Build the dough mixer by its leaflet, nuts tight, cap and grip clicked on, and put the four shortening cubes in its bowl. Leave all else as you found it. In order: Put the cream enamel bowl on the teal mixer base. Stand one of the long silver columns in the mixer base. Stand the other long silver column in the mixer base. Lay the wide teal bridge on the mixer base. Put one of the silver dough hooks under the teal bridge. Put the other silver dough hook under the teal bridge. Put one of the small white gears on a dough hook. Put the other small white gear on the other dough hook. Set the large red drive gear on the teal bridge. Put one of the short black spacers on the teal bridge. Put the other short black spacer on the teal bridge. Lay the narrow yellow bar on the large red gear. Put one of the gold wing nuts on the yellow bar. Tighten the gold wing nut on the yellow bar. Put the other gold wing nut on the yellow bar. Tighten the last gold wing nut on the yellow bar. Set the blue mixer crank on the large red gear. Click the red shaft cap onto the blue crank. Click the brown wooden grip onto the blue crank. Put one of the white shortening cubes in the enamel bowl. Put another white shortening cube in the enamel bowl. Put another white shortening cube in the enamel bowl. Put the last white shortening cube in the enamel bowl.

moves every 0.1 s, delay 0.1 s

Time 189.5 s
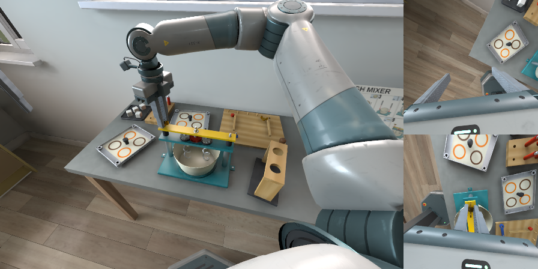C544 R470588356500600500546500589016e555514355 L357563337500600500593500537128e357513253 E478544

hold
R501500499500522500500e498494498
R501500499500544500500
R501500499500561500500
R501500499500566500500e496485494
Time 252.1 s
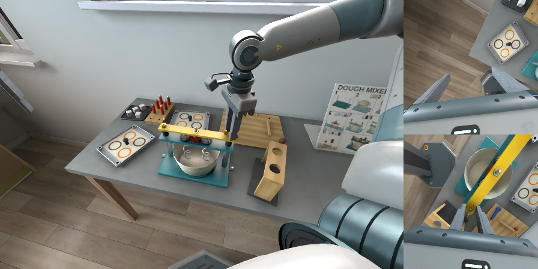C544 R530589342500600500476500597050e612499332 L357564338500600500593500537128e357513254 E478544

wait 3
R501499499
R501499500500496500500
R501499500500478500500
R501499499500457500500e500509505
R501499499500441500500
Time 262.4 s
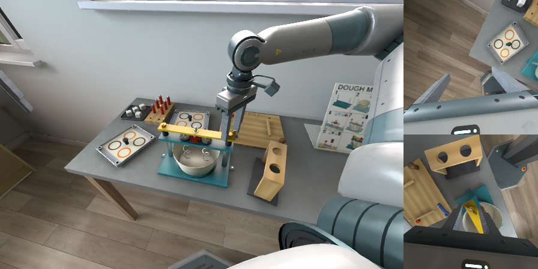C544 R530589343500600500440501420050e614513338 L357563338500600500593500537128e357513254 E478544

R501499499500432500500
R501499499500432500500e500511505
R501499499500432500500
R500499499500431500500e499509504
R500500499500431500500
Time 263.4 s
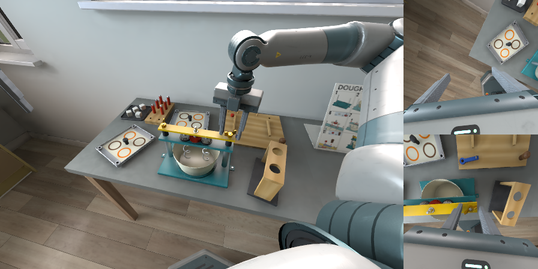C544 R530589343500600500597500477050e615521341 L357563338500600500593500537128e357513254 E478544

R501500499500431499500e498508504
R501500499500431500500
R501499499500432500500
R501499499500432500500e498508503
R500499499500432500500
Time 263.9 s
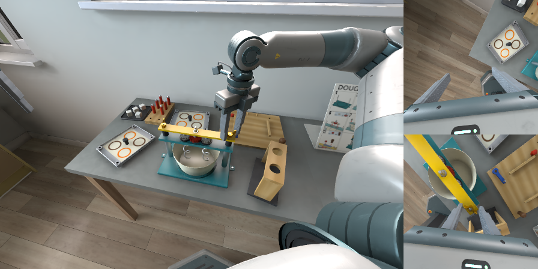C544 R530589343500600500573500569050e615525342 L357564337500600500593500537128e357513254 E478544

R500499499500435500500
R500499499500453500500
hold
hold
hold
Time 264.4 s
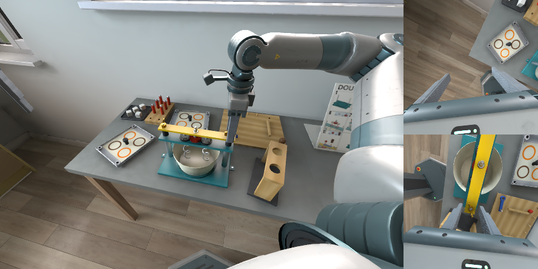C544 R530589342500600500511500599050e615528343 L357563337500600500593500537128e357513254 E478544

hold
R500500499500500500460
R501500499500500500460
R501499499500500500469
hold
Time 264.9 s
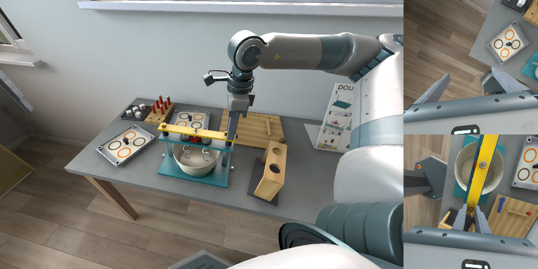C544 R530589343500600500510500599016e615528343 L357563338500600500593500537128e357513254 E478544

hold
hold
R501499499500522500500e499494499
R501499499500544500500
R501499499500561500500
R501499499500566500500e498491498
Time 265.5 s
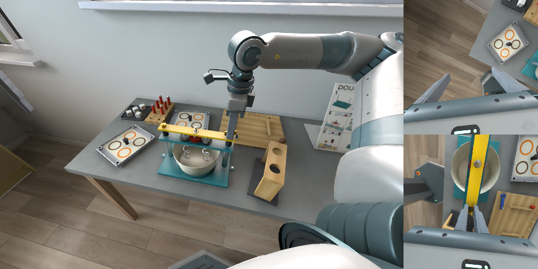C544 R530589343500600500538500592015e615526342 L357563337500600500593500537128e357513254 E478544

R501499499500568500500
R501499499500568500500
R501499499500569500500e498491498
R501499499500569500500
R501499499500569500500e497490498
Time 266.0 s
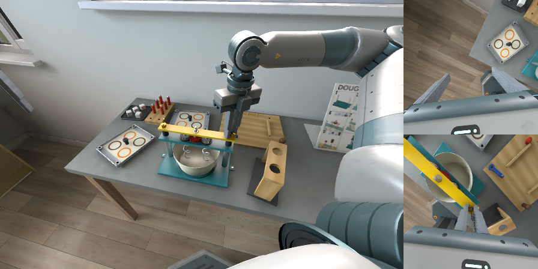C544 R530589342500600500598500520015e615522341 L357563337500600500593500537128e357513254 E478544

R501499499500568500500
R501499499500568500500e497490498
R501499499500568500500
R501499499500569500500e497488497
R501499499500569500500
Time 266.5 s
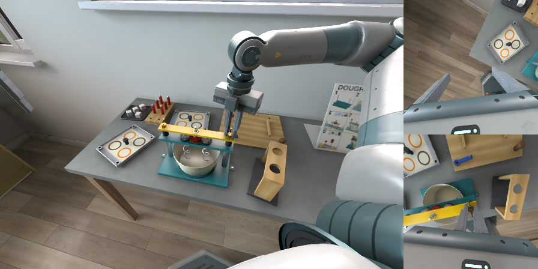C544 R530589343500600500571500429015e615519340 L357564338500600500593500537128e357513254 E478544

R501499499500569500500
R501499499500569500500e496491498
R501499499500568500500
R501499499500568500500e497488497
R501499499500569500500
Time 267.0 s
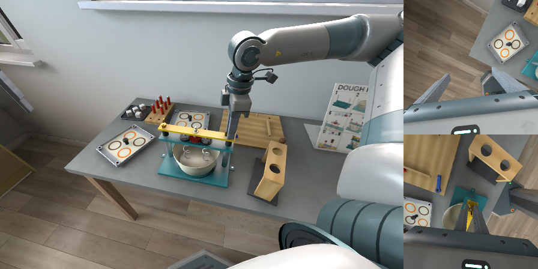C544 R530589343500600500479500402015e615514338 L357564337500600500593500537128e357513254 E478544

R501499499500569500500e496488497
R501499499500569500500
R501499499500568500500e497488496
R501499499500568500500
R501499499500569500500
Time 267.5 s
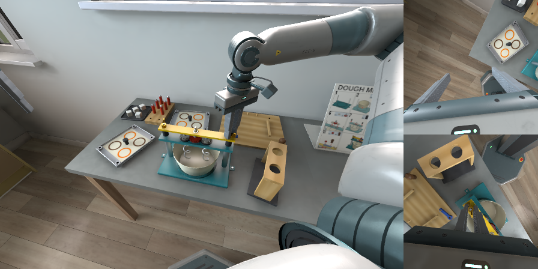C544 R530589343500600500407500463015e614510336 L357564338500600500593500537128e357513254 E478544

R501499499500569500500e495487496
R501499499500569500500
R501499499500568500500
R501499499500568500500e495485495
R501500499500569500500
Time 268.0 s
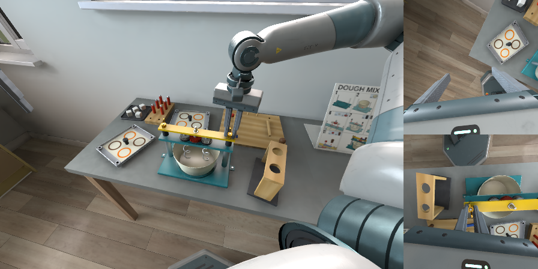C544 R530589343500600500418500558015e613504334 L357563338500600500593500537128e357513254 E478544

R501500499500565500500
R501499499500547500500
hold
hold
R501499499500503500500
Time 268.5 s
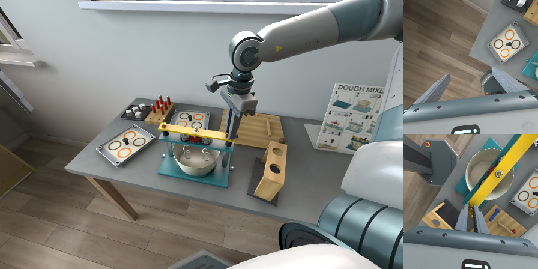C544 R530589343500600500475500597015e612501333 L357564338500600500593500537128e357513254 E478544

hold
hold
hold
R501499499500500500535
hold
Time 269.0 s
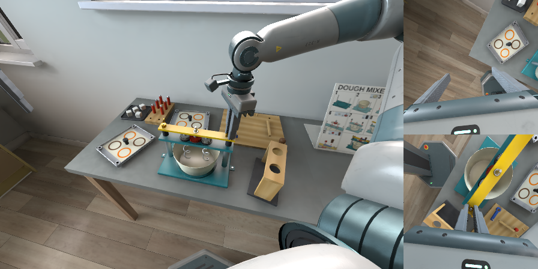C544 R530589342500600500476500597018e612501333 L357563338500600500593500537128e357513254 E478544

hold
hold
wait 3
R500499499501496500500
R500499499501478500500e497503503
R500499499500457500500
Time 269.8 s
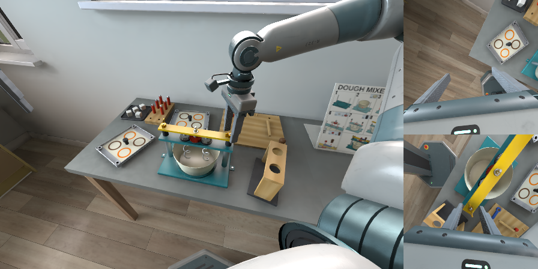C544 R530589343500600500474500596050e612501333 L357563338500600500593500537128e357513254 E478544

R500500499500441500500e500511506
R500500500500434500500
R500500500500432500500
R501499499500431500500e501514507
R501499499500431500500
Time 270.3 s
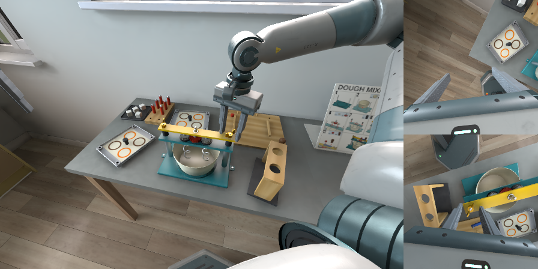C544 R530589343500600500410500544050e613506335 L357563338500600500593500537128e357513254 E478544

R501499499500432500500
R500499499500432500500e500512506
R500499499500432500500
R500499499500431500500
R501500499500431500500e499512505
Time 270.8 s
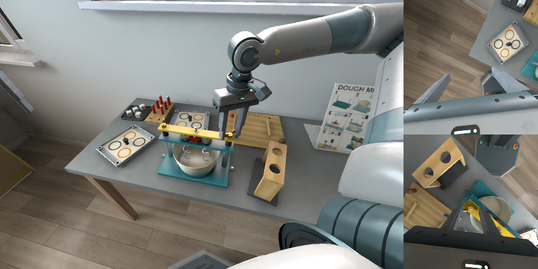C544 R530589343500600500414500449050e614512337 L357564338500600500593500537128e357513254 E478544

R501500499500431500500
R501500499500432500500
R500499499500432500500e500509504
R500499499500432500500
R500499499500431500500
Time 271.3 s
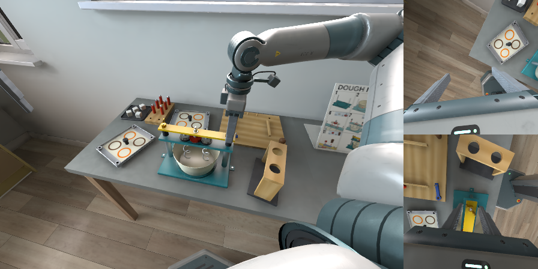C544 R530589343500600500495500400050e615516339 L357563338500600500593500537128e357513254 E478544

R501499499500431500500e499510504
R501500499500431500500
R501499499500432500500
R500500499500432499500e498509505
R500499499500432499500
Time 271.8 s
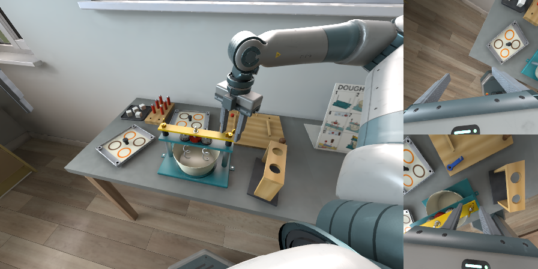C544 R530589343500600500581500441050e615520340 L357563338500600500593500537128e357513254 E478544

R500499499500431500500e498506503
R500499499500431500500
R501499499500431500500
R501499499500432500500e498510504
R501499499500432500500
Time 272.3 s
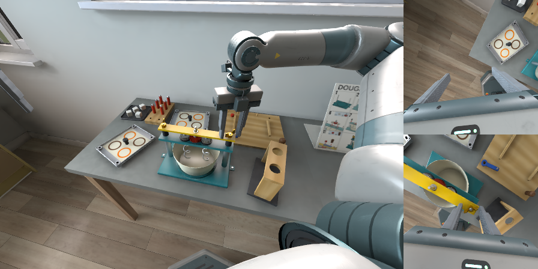C544 R530589343500600500593500536050e615524341 L357563338500600500593500537128e357513254 E478544

R500500499500432499500e499507504
R500500499500431500500
R500500499500435500500
R501499499500453500500
R501499499
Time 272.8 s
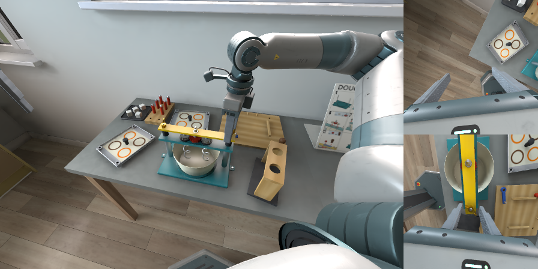C544 R530589343500600500524500597050e615527343 L357563338500600500593500537128e357513254 E478544

hold
hold
hold
R500499499501500500460
R500499499500500500460
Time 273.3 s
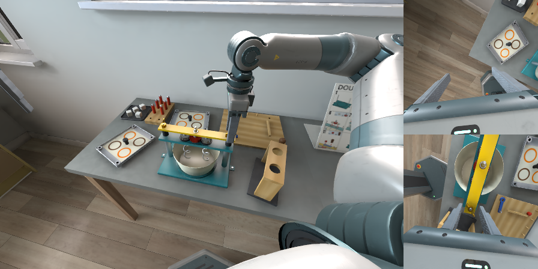C544 R530589343500600500510500599050e615528343 L357563337500600500593500537128e357513254 E478544

R500499499500500500460
hold
hold
R501499500501500500487
hold
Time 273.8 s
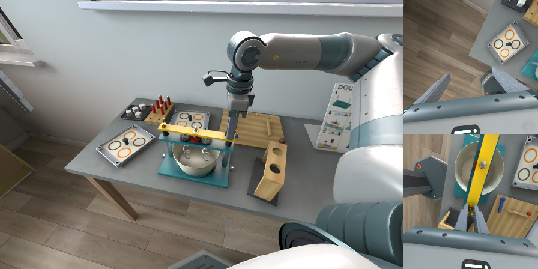C544 R530589343500600500510500599016e615528343 L357563338500600500593500537128e357513254 E478544

hold
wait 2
R501499499500521500500e499495499
R501500499500542500500
R501500499500558500500e499491498
R501500499500563500500
